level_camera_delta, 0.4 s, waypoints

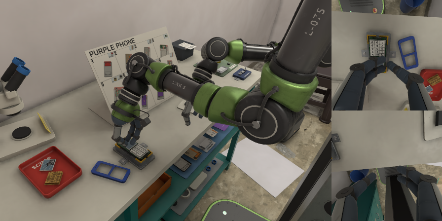R 123 517 658, 0 100 0, 63 0 77, 46, tips 0 -32 145, 12 31 147, -12 31 146. L -93 532 545, -1 100 0, -66 -1 -75, 2, tips 0 9 146, 12 -10 147, -12 -10 147. Base. Camera 612, 3 60 80, 100 -5 0

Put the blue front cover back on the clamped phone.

R500500500500500500501t500500500m500500500 L494499492500494500498t500498499i500501499m500501499 B500500500
